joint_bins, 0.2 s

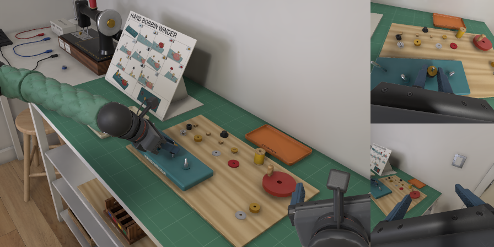R joints 13 56 20 138 -114 60 -10, 627 -396 300, 89 42 -17, 45 -79 43, 110. L joints 81 50 -85 131 -142 71 70, 717 98 70, 72 -23 -65, -30 -95 0, 25. Torso joints 499. Camera 129 -547 716, 59 60 -54, 71 -70 1

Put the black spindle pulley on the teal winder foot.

128 128 128 128 128 128 128 255 126 128 128 128 125 127 129 33 128
